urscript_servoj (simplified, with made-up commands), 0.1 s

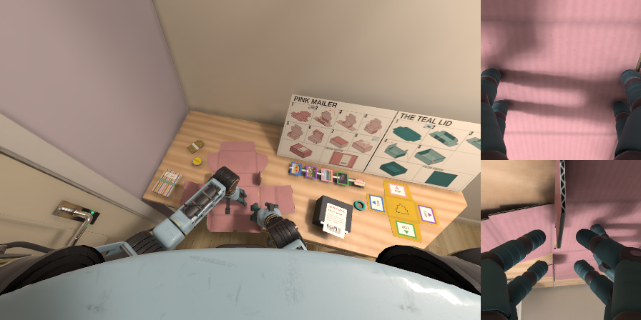R joints -38 4 -24 112 -19 -43 -63, 298 -87 63, 53 15 -83, -6 99 13, 28, tips 18 -22 131, 19 23 131, -19 22 131, -19 -22 131. L joints 7 2 -40 77 6 -81 -52, 354 45 14, 0 0 -100, 1 100 0, 112, tips 19 66 131, 19 -66 131, -19 -66 131, -19 66 131. Torso joints 871. Base. Head 0 60. Camera 114 0 775, 50 0 -86, 0 -100 0
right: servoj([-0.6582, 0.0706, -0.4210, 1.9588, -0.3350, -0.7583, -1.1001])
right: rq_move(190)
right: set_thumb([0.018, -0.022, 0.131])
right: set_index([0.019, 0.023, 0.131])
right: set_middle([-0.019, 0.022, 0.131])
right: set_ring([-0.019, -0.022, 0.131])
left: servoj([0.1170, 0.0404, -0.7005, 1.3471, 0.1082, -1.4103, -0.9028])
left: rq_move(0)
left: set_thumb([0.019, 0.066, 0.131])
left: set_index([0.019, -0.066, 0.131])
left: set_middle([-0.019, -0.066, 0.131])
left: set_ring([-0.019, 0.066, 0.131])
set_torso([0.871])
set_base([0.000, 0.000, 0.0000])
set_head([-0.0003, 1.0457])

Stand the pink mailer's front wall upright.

right: servoj([-0.7966, 0.0783, -0.4325, 2.0139, -0.4194, -0.6907, -1.0600])
right: rq_move(212)
right: set_thumb([0.018, -0.017, 0.131])
right: set_index([0.019, 0.018, 0.131])
right: set_middle([-0.019, 0.016, 0.131])
right: set_ring([-0.019, -0.018, 0.131])
left: servoj([0.1204, 0.0358, -0.7014, 1.3033, 0.1081, -1.3772, -0.9057])
left: rq_move(24)
left: set_thumb([0.019, 0.061, 0.132])
left: set_index([0.019, -0.059, 0.134])
left: set_middle([-0.019, -0.061, 0.133])
left: set_ring([-0.019, 0.059, 0.134])
set_torso([0.870])
set_base([0.000, 0.000, 0.0001])
